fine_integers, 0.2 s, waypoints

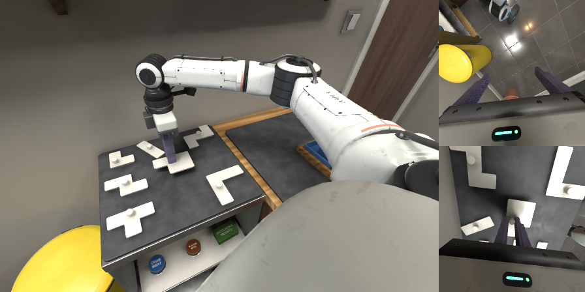R 539 -295 59, 1 0 -100, -92 40 -1, 16. L 322 416 126, 0 0 -100, -68 73 0, 128. Base. Head -48 40. Camera 128 -63 475, 52 -57 -64, -74 -67 0
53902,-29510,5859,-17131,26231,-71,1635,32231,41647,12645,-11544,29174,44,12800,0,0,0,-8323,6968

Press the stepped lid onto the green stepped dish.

48600,-34643,10696,-11522,29197,-36,10,32211,41637,12655,-11548,29192,-50,12800,-1,2,1,-8294,6971
